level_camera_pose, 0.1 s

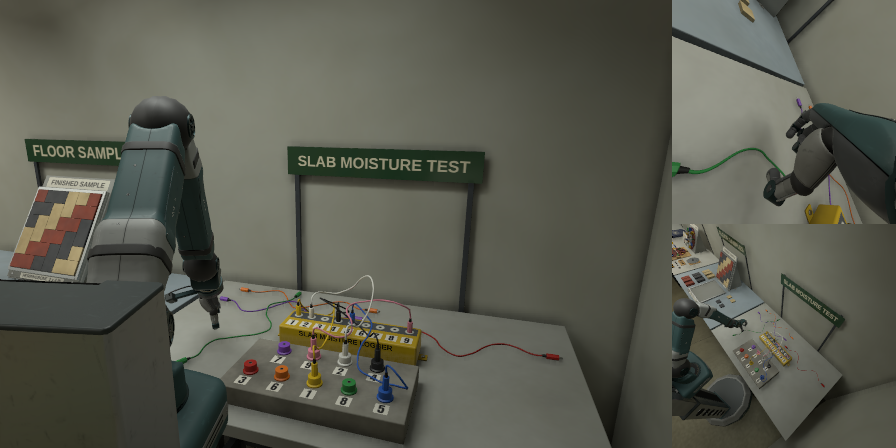R -315 535 1040, 16 98 8, -29 -3 96, 36, tips 15 12 112, 15 82 113, 6 43 74. Base. Camera 597, 0 25 97, 100 0 0
R421634510516598508471497596036t500500500i500500500m500500500 B500500500

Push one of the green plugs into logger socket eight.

R421633510516598508471497596036t500499501m500500499
